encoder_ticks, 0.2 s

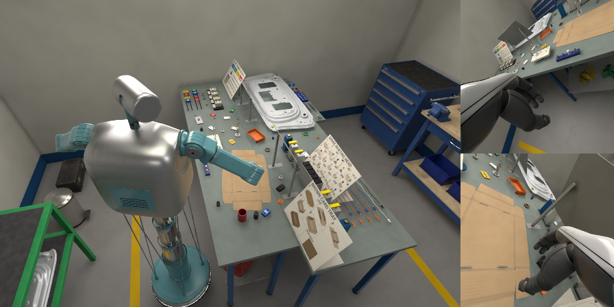R joints 0 59 -38 76 13 -28 75, 353 -522 193, 0 0 -100, 88 -48 0, 68, tips 15 5 125, 24 88 125, 6 89 125. L joints 31 57 -74 103 26 -32 38, 379 240 258, 0 0 -100, -87 49 0, 26, tips 15 -26 124, 24 -68 125, 6 -67 125. Torso joints 693. Base. Camera -769 -482 1466, 72 9 -69, 12 -99 0
2053,2717,1617,2915,2190,1727,2902,68,15,5,125,24,88,125,6,89,125,2402,2697,1208,3222,2345,1682,2480,26,15,-26,124,24,-68,125,6,-67,125,693,0,0,2048

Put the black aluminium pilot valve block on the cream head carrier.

2054,2716,1616,2914,2190,1728,2901,69,15,4,125,24,88,125,6,89,125,2494,2730,1110,3143,2508,1796,2332,26,15,-26,125,24,-67,125,6,-67,125,694,0,0,2048
